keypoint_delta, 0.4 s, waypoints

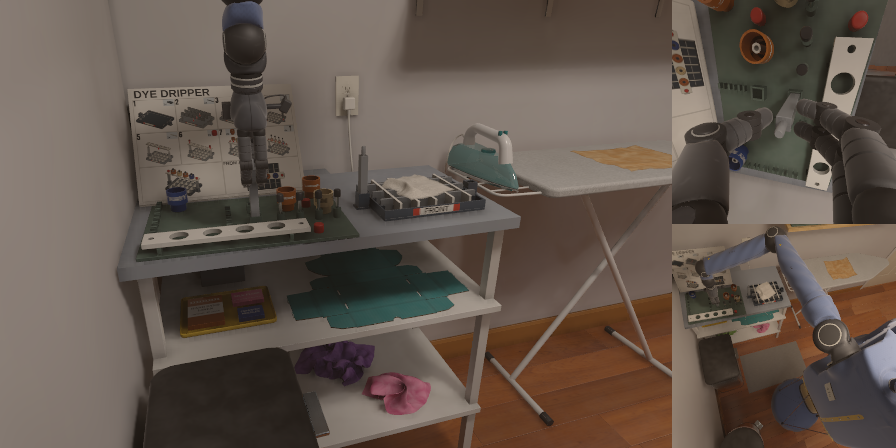R -179 277 931, -5 98 19, 26 20 -95, 27, tips 0 -25 177, 15 24 178, -15 24 178. Base. Camera 402, 0 39 92, 100 0 0

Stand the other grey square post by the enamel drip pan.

R501500499500501496497499505t500504500i500495500m500496500 B500500500
